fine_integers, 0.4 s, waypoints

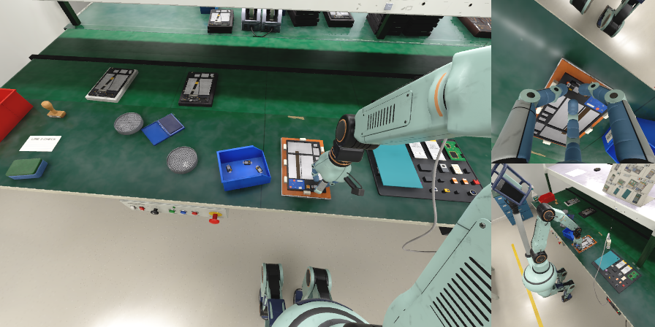R 358 0 54, 1 0 -100, -4 100 0, 22, tips 0 -19 147, 16 9 146, -17 10 147. Base. Head 5 58. Camera 50 216 636, 53 5 -85, 9 -100 0
35808,-4,5356,-656,31343,67,2159,0,-1862,14663,1599,930,14631,-1673,954,14715,0,0,0,861,10117

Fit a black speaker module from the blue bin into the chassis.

35774,368,4840,5914,31927,-558,2246,0,-1897,14630,1692,920,14629,-1656,930,14703,0,-26,0,861,10115
